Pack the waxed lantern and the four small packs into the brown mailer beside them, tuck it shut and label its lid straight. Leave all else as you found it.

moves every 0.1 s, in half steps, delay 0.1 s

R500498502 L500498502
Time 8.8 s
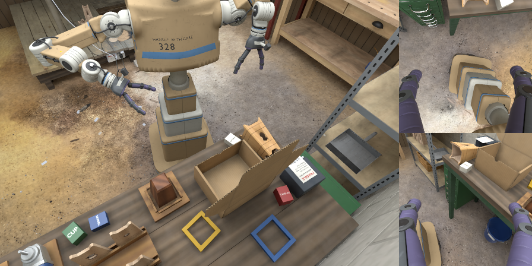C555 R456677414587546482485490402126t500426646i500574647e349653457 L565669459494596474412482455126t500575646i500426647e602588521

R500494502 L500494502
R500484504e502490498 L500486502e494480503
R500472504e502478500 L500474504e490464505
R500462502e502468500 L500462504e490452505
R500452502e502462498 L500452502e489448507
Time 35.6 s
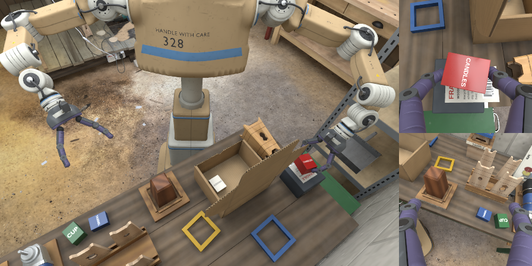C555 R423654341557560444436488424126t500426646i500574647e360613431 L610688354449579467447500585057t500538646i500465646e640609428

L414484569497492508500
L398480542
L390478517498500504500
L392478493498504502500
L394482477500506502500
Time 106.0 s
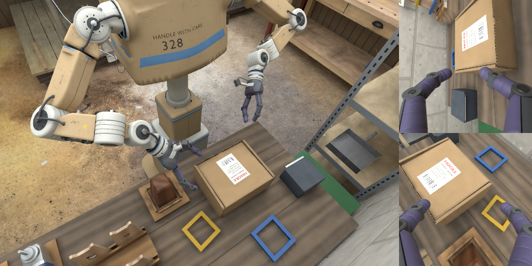C555 R506670332570571491487500401104t500439646i500560646e407632348 L558671388487550414466579551040t500529646i500472647e608632490

hold
hold
hold
hold
hold
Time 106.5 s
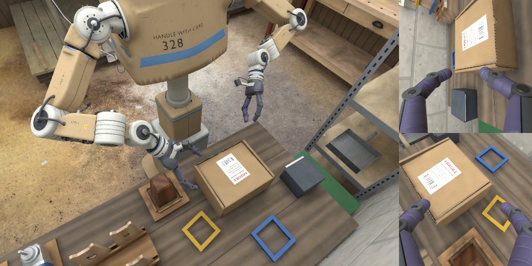C555 R507670332570571492487501401104t500439646i500560646e407632348 L558671388487550414466579551040t500529646i500472647e608632491

hold
hold
hold
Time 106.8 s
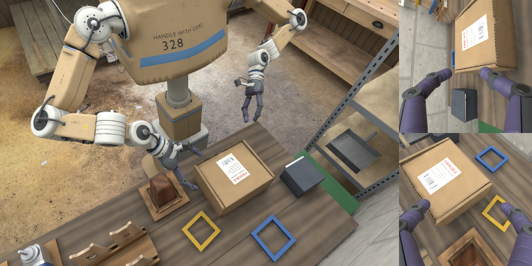C555 R507670332570571492487501401104t500439646i500560646e407632348 L558671388487550414466579551040t500529646i500472647e608632491

hold
hold
hold
hold
hold
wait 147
done
